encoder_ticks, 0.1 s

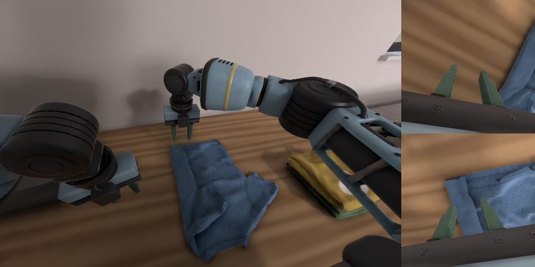R joints 135 14 -93 69 98 -88 55, 630 -60 848, 5 6 -100, -1 -100 -6, 43. L joints 138 34 -90 124 90 -90 101, 451 109 854, 21 0 -98, 20 -98 5, 40. Torso joints 253. Base. Head -16 38. Camera 243 -21 1165, 76 -21 -62, -27 -96 0
3583,2211,994,2829,3158,1047,2671,43,3620,2439,1027,3457,3070,1022,3200,40,253,0,0,2048,1869,2484

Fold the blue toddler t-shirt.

3583,2212,994,2830,3158,1047,2671,43,3620,2438,1027,3456,3070,1022,3201,40,253,0,-14,2048,1869,2484
